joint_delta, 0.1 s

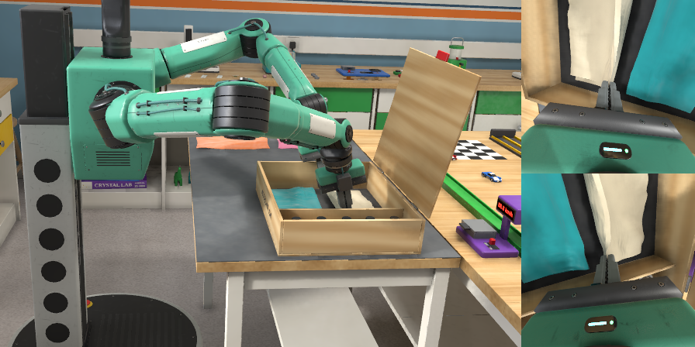R joints 114 52 -125 107 -90 58 -36, 617 -289 46, 27 8 -96, 96 -2 27, 2. L joints 109 7 -118 90 -85 57 -10, 622 -67 44, 27 -10 -96, -96 1 -27, 2. Torso joints 465. Base. Camera 175 -1674 628, 15 93 -33, 99 -14 5

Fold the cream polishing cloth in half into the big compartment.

R495503497507490495508498 L497500496508492495510498 B500500500
